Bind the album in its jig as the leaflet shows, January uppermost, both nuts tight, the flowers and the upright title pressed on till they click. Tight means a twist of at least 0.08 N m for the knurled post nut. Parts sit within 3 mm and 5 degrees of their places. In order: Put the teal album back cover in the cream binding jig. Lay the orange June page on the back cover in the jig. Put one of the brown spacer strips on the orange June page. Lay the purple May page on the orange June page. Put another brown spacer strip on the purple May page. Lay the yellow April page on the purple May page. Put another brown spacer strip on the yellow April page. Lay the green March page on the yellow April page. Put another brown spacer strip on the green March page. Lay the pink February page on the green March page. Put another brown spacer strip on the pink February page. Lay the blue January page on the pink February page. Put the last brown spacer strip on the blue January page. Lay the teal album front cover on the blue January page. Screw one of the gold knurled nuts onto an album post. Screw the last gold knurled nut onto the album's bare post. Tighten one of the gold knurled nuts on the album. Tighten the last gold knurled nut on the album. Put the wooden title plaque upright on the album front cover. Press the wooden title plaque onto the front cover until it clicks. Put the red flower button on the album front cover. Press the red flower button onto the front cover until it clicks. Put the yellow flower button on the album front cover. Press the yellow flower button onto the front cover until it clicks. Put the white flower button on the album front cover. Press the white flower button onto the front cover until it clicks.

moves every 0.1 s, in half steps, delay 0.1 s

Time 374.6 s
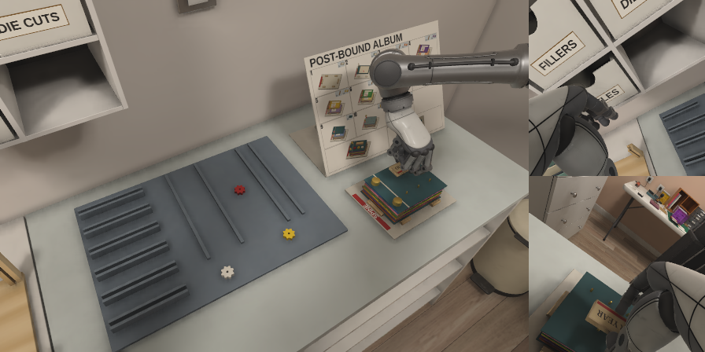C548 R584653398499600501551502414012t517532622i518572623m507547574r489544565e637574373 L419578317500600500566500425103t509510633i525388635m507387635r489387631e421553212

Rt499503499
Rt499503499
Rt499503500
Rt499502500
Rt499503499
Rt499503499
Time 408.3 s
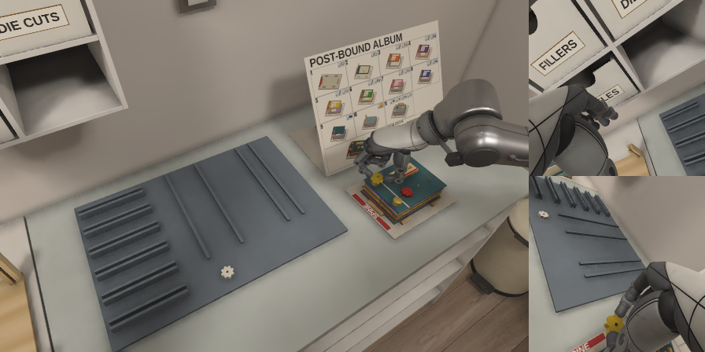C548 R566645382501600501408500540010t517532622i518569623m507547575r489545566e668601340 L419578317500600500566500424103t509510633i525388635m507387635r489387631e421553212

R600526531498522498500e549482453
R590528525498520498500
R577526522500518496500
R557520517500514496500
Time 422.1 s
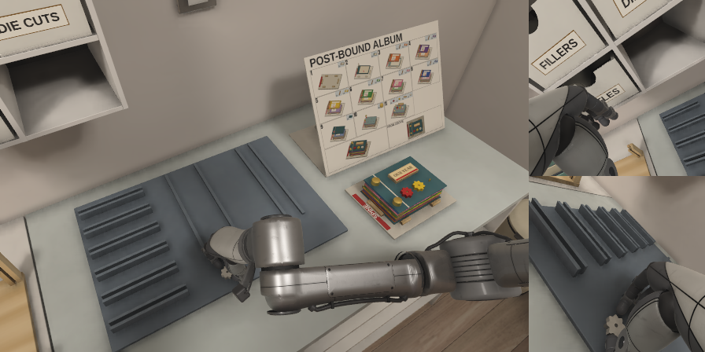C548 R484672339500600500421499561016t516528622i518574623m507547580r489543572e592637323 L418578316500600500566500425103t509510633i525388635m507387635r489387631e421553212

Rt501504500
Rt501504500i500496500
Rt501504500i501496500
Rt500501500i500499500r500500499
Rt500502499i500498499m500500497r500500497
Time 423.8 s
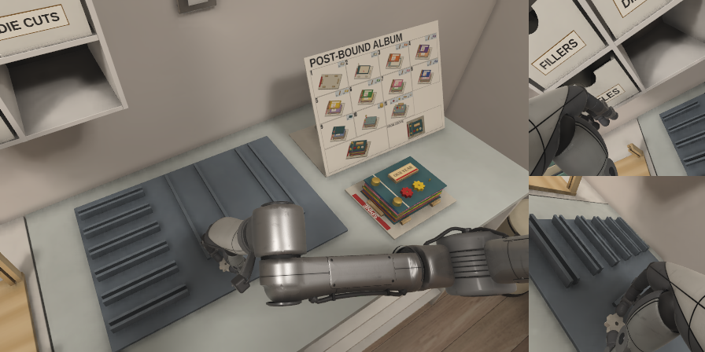C548 R484663339500600500421500561009t517533622i518570623m507547574r489545566e590636324 L418578316500600500566500425103t509510633i525388635m507387635r489387631e421553212

hold
hold
R514492507500498500500
R529486516
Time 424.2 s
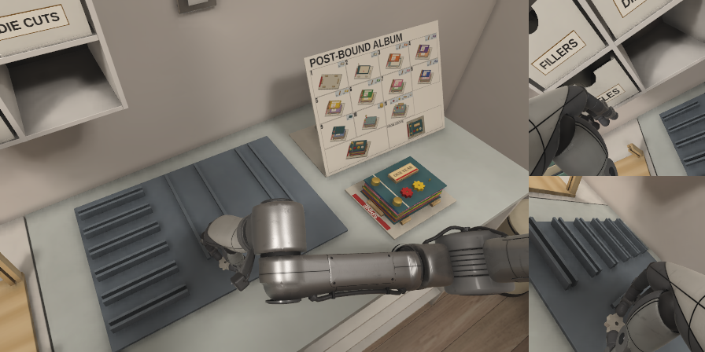C548 R484662339500600500421500561009t517533622i518570623m507547574r489545566e590636325 L418578316500600500566500425103t509510633i525388635m507387635r489387631e421553212

R550478527498498498500
R568472538498496496500
R585464549500496496500e567486544
R595458557500496496500
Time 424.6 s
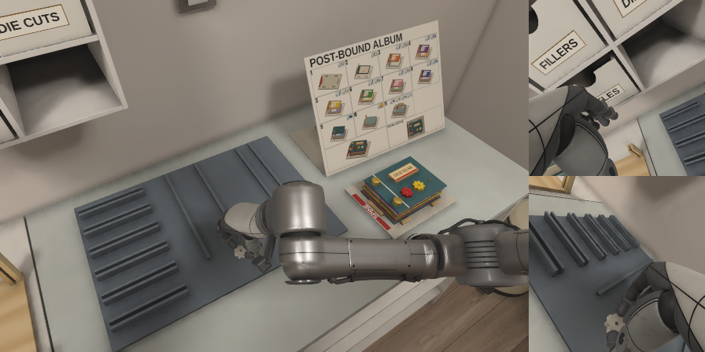C548 R494658345501600499419501559009t517533622i518570623m507547574r489545566e598635329 L418578316500600500566500424103t509510633i525388635m507387635r489387631e421553212

R599454561498494496500
R601456560498494496500
R601456560498494496500
R601456558498494494500
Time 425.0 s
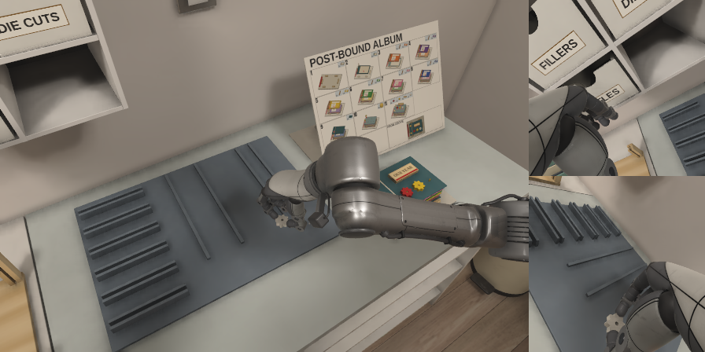C548 R515649357503600499417503556009t517533622i518570623m507547574r489545566e616630338 L418578316500600500566500424103t509510633i525388635m507387635r489387631e421553212

R601462558
R603470556500498496500
R607482552500498498500
R609496548
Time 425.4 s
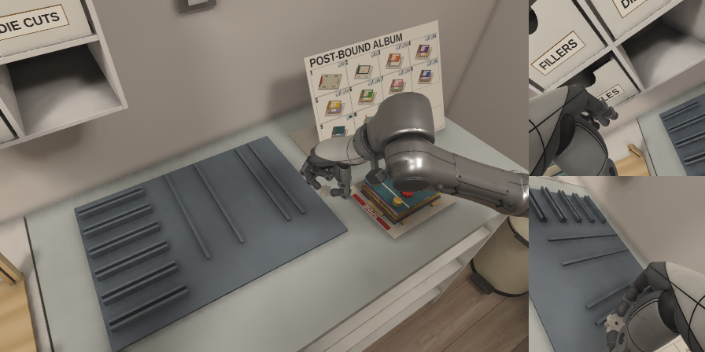C548 R537641370506600498416506553009t517533622i518570623m507547574r489545566e636621343 L418578316500600500566500424103t509510633i525388635m507387635r489387631e421553212

R611510544500502502500
R612520542500504504500
R614526540502504504500
R614528540502504504500
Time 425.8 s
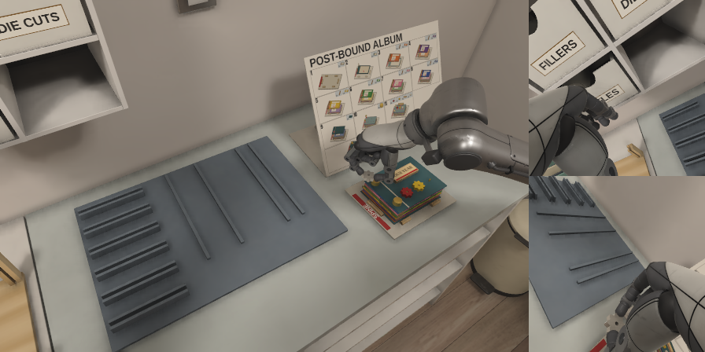C548 R561643380504600498416505554009t517533622i518570623m507547574r489545566e660613337 L419578316500600500566500424103t509510633i525388635m507387635r489387631e421553212

R614528540502504502500
R612526538502504502500
R602524534500504504500
R588520531500504502500
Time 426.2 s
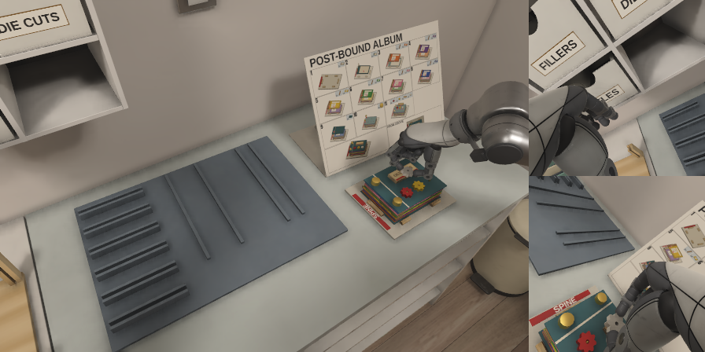C548 R586649389501600499417502556009t517533622i518570623m507547574r489545566e678603326 L419578317500600500566500424103t509510633i525388635m507387635r489387631e421553212

R565514522502504500500
R547510515502502500500
R526504507
R512502501
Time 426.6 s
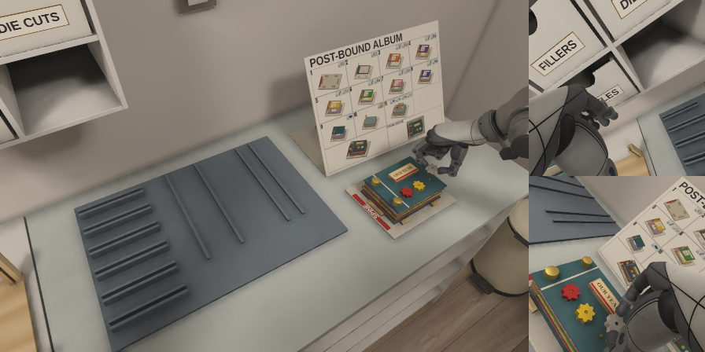C548 R601653395500600500418500558009t517533622i518570623m507547574r489545566e685597321 L419578317500600500566500425103t509510633i525388635m507387635r489387631e421553212

R504500500
hold
hold
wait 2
R498496496
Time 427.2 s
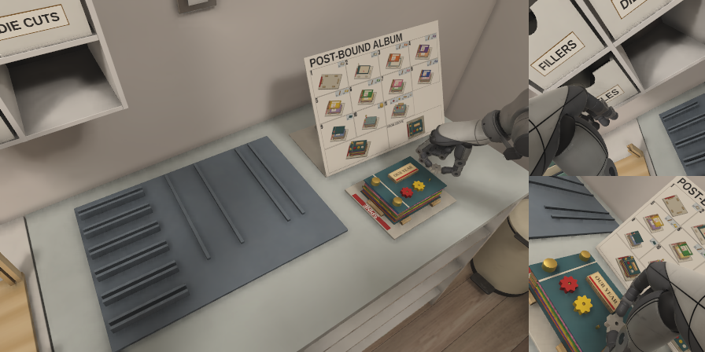C548 R603653396500600500418500558009t517533622i518570623m507547574r489545566e686596320 L419578317500600500566500424103t509510633i525388635m507387635r489387631e421553212

R496496494
R498498496
hold
hold
R500500496
